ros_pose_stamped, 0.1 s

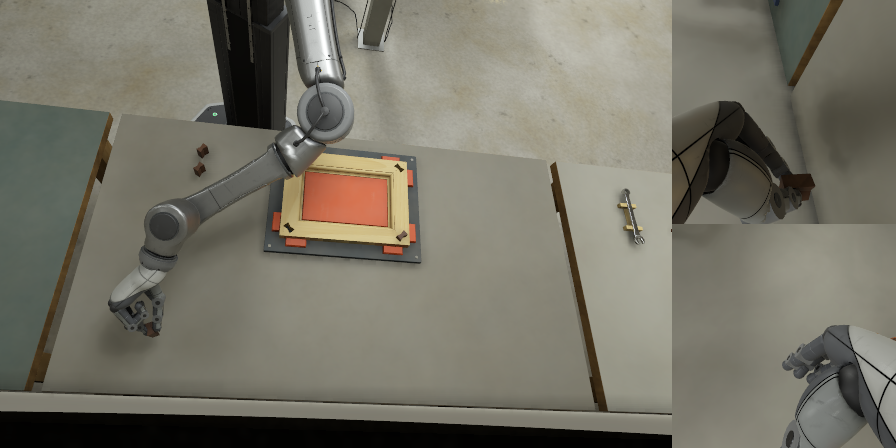R 607 -10 558, 44 88 17, 89 -45 2, 104, tips 9 -10 133, 25 112 135, 7 113 135, -11 113 131. L 781 391 88, 43 54 -73, -79 62 -1, 0, tips 17 -40 134, 18 -58 135, 7 -49 68, -11 -47 60. Base. Camera 772 671 955, -40 -9 -91, -49 86 14
right_pose: {position: {x: 0.6071, y: -0.0096, z: 0.5582}, orientation: {x: -0.545, y: -0.343, z: -0.655, w: 0.396}}
right_gripper: {position: 0.1037}
right_thumb: {thumb_x: 0.0088, thumb_y: -0.0100, thumb_z: 0.1331}
right_index: {index_x: 0.0249, index_y: 0.1123, index_z: 0.1349}
right_middle: {middle_x: 0.0065, middle_y: 0.1127, middle_z: 0.1353}
right_ring: {ring_x: -0.0114, ring_y: 0.1131, ring_z: 0.1313}
left_pose: {position: {x: 0.7809, y: 0.3909, z: 0.0885}, orientation: {x: -0.408, y: 0.835, z: 0.159, w: 0.333}}
left_gripper: {position: 0.0000}
left_thumb: {thumb_x: 0.0168, thumb_y: -0.0397, thumb_z: 0.1336}
left_index: {index_x: 0.0182, index_y: -0.0583, index_z: 0.1353}
left_middle: {middle_x: 0.0068, middle_y: -0.0487, middle_z: 0.0681}
left_ring: {ring_x: -0.0108, ring_y: -0.0467, ring_z: 0.0603}
base: {forward: 0.0000, left: 0.0000, turn_left: 0.000}

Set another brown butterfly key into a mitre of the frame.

right_pose: {position: {x: 0.6075, y: -0.0097, z: 0.5580}, orientation: {x: -0.545, y: -0.341, z: -0.655, w: 0.396}}
right_index: {index_x: 0.0249, index_y: 0.1122, index_z: 0.1349}
right_middle: {middle_x: 0.0065, middle_y: 0.1127, middle_z: 0.1354}
right_ring: {ring_x: -0.0114, ring_y: 0.1131, ring_z: 0.1314}
left_pose: {position: {x: 0.7274, y: 0.4069, z: 0.0871}, orientation: {x: -0.430, y: 0.824, z: 0.168, w: 0.328}}
left_gripper: {position: 0.0004}
left_thumb: {thumb_x: 0.0198, thumb_y: -0.0636, thumb_z: 0.1236}
left_index: {index_x: 0.0223, index_y: -0.0335, index_z: 0.1234}
left_middle: {middle_x: 0.0068, middle_y: -0.0487, middle_z: 0.0680}
left_ring: {ring_x: -0.0108, ring_y: -0.0469, ring_z: 0.0604}
